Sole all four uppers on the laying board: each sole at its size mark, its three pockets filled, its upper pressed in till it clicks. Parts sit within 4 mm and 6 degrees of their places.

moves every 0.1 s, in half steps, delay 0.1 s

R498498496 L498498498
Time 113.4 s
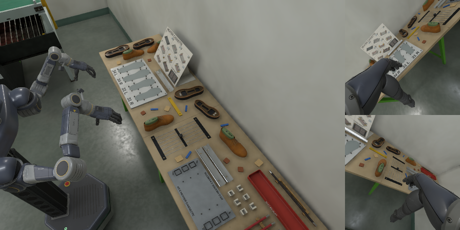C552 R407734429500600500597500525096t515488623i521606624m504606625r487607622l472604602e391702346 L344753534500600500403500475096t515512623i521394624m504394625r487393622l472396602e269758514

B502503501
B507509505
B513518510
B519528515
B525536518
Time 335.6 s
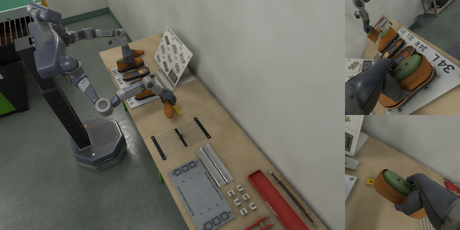C552 R482792512500600500599500511043t516518624i521576626m504576625r488577622l473588610e390749465 L396798627502600501460500592048t515487624i521425626m504425626r487425622l472425609e315758673

L496500500
L496504500
L498508500
L498508502
hold
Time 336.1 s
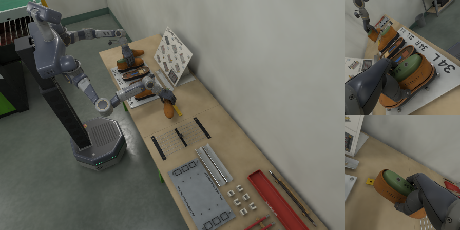C552 R481792512500600500599500511043t516518624i521576626m504576625r488577622l473588610e390749465 L397799627503600501459500591048t515487624i521425626m504425626r487425622l472425609e314758673

hold
hold
L496494502
L496484500
L498484500500500498500
L496490500500502498500
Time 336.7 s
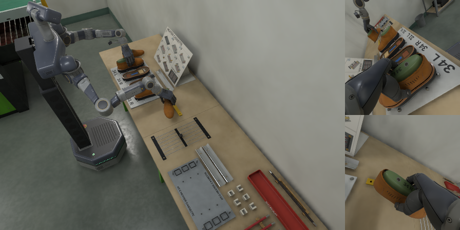C552 R482792512500600500599500511043t516518624i521576626m504576625r488577622l473588610e390749465 L396798627502600501459500591048t515487624i521425626m504425626r487425622l472425609e314758673

L496498500
L496504500
L496508500
L496508502
hold
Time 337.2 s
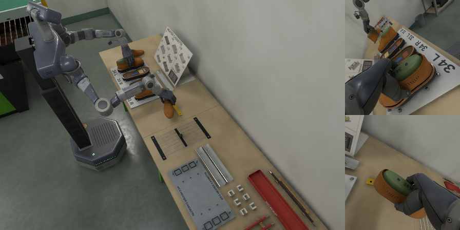C552 R481792512500600500599500511043t516518624i521576626m504576625r488577622l473588610e390749465 L396799627503600501460500592048t515487624i521425626m504425626r487425622l472425609e314759673

hold
hold
L498520500
Rt500534490 L498534500e498512494
L496534502t503461490i500519495r500505499l500503500e498510496
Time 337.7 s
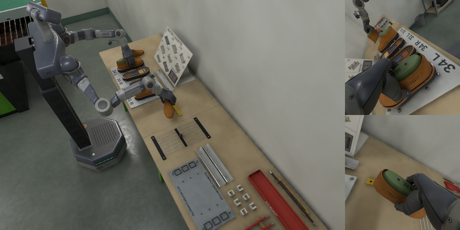C552 R481791512500600500599500511043t516518624i521576626m504576625r488577622l473588610e390749465 L397800627503600501460501592048t515488624i521425626m504425626r487425622l472425609e314759672

Le498510496
hold
L496528502
L496514502
L496498502
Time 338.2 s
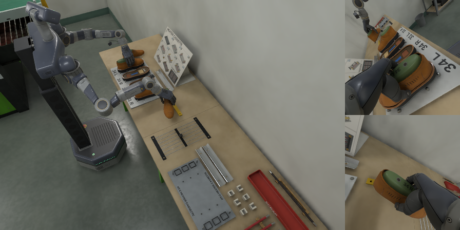C552 R481792512500600500599500511043t515518624i521576626m504576625r488577622l473588610e390749465 L397800627504600502460500592048t515489624i521426625m504426625r488426621l473426609e314759673

L496482502
L496472502
L494472500
hold
hold
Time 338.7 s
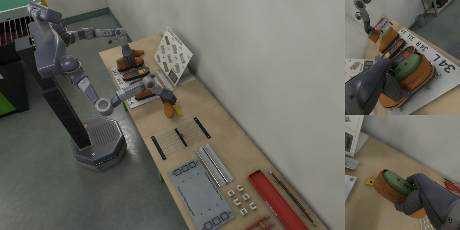C552 R482792512500600500599500511043t515518624i521576626m504576625r488577622l473588610e390749465 L397797628503600501460500592048t517488624i521425625m504425626r488426621l473426609e315757673

L498494500
hold
hold
hold
L496492500t500462490l500502500
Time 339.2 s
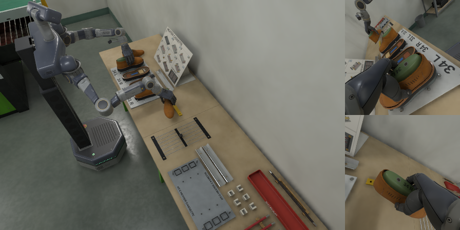C552 R482792512500600500599500511043t515518624i521576626m504576625r488577622l473588610e390749465 L397796627503600501460500592048t517488624i521425625m504425626r487426621l473426609e314757673

hold
L498494500
hold
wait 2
L496502502500502498500
L498510504502504498500
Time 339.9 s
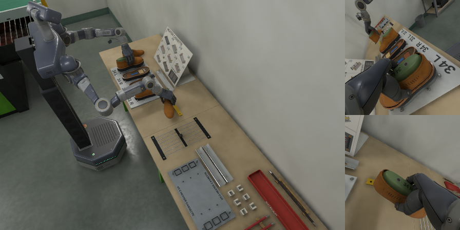C552 R481792512500600500599500511043t515518624i521576626m504576625r488577622l473588610e390749465 L397796627503600501460500592048t517488624i521425625m504425626r487426621l473426609e315757673

L498512504t499461490l500502500
L498512502t499470494i500515497m500509497r500503499
Lt499490499i500505499m500503499r500501500l500501500e500498502
L496498500t500501500i500499500m500499500r500499500l500499500
Lt500502500i500498500m500498500r500498500l500497500
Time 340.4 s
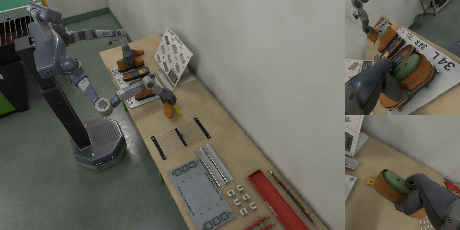C552 R481792512500600500599500511043t515518624i521576626m504576625r488577622l473588610e390749465 L397800628504600502462500592049t516489624i521425625m504425626r488425621l473426609e315758673

Lt500503500i500497500m500497500r500496500l500496500
Lt500503500i500496500m500496500r500495500l500495500
Lt500506500i500491500m500490500r500490500l500487500
Lt499503500l500489500
Lt499500500
